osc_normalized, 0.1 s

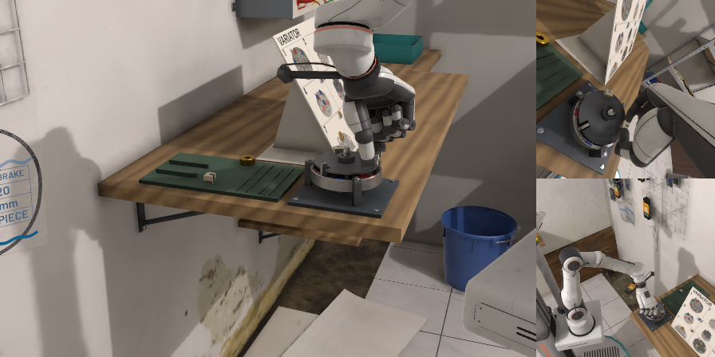R 473 -34 67, -20 -8 -98, 38 -93 0, 5, tips 25 47 154, 26 83 156, 9 64 89, -14 61 79, -31 59 72. Base. Camera -137 880 473, 65 -67 -37, -72 -69 -1

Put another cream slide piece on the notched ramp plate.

[0.002, 0.002, -0.009, 0.032, -0.049, 0.002, 1.00, 0.000, 0.000, 0.000, 0.000, 0.000, 0.000, 0.000, 0.000, 0.000, 0.000, 0.000, 0.000, 0.000, 0.000, 0.000, 0.000, 0.000, 0.000]
